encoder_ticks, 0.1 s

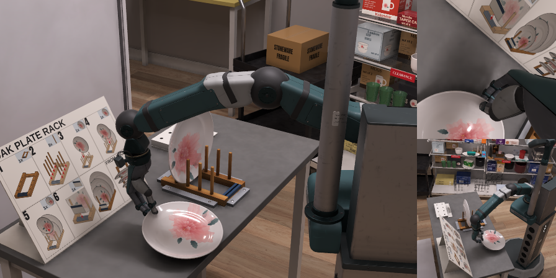R joints -87 60 56 73 30, 63 591 70, -34 -62 -71, 44 56 -70, 0, tips 15 49 121, 23 61 124, 5 63 124. Torso joints 599. Base. Camera -1222 312 939, 89 10 -45, 11 -99 0
1061,2730,2684,2883,2393,0,15,49,121,23,61,124,5,63,124,599,0,0,2048

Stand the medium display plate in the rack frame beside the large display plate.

1057,2673,2713,2910,2392,0,20,74,105,21,46,118,5,49,117,599,0,0,2048
